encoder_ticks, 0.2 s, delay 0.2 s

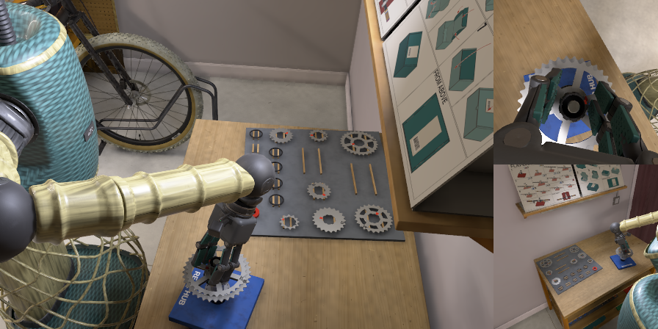R joints 131 48 43 114 111 96 2, 603 -350 144, -32 -36 -88, -75 66 0, 50. Torso joints 611. Camera 766 -997 1044, -10 73 -67, 99 15 1
3541,2593,2532,3341,3309,3139,2070,50,611

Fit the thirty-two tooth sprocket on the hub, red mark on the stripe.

3541,2594,2532,3343,3309,3139,2071,65,611
